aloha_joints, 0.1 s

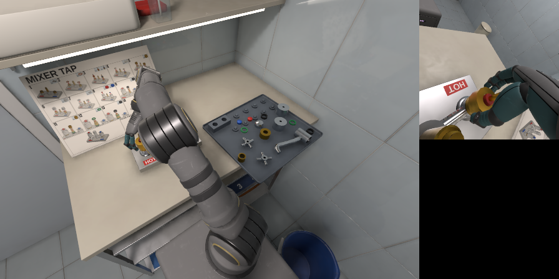R joints -21 37 -35 78 51 94 -129, 482 75 83, 0 0 -100, -34 94 0, 47, tips 13 9 105, 20 69 106, 5 70 106. Torso joints 463. Base. Head -34 50. Camera 4 115 591, 53 -36 -76, -56 -83 0
[-0.366, 0.638, -0.604, 1.364, 0.884, 1.647, -2.243, 0.59, 0.013, 0.009, 0.105, 0.020, 0.069, 0.106, 0.005, 0.070, 0.106, 0.463, 0.000, 0.000, 0.000, -0.600, 0.871]

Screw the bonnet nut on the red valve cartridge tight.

[-0.365, 0.639, -0.605, 1.362, 0.884, 1.647, -2.241, 0.49, 0.013, 0.014, 0.105, 0.020, 0.065, 0.106, 0.005, 0.065, 0.106, 0.463, 0.000, 0.000, 0.000, -0.602, 0.872]
